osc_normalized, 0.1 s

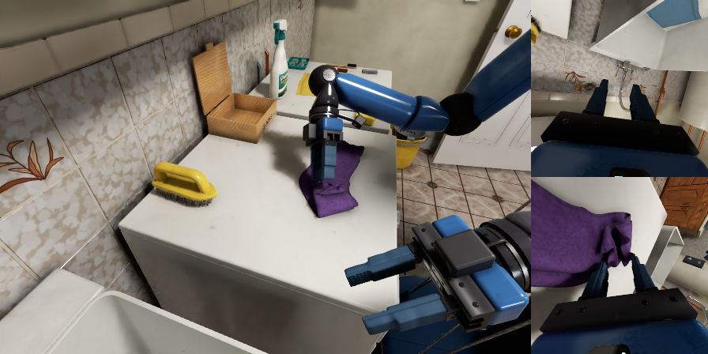R 545 -56 907, -11 70 -70, -40 62 68, 42. L 497 285 1022, 87 30 -39, -34 94 -3, 40. Base. Camera 575 443 1308, 16 -75 -65, -98 -21 0

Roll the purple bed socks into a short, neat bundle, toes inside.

[-0.001, 0.009, 0.051, -0.137, -0.138, -0.012, 0.10, 0.000, 0.000, 0.000, 0.000, 0.000, 0.000, 0.14, 0.000, 0.000, 0.000]
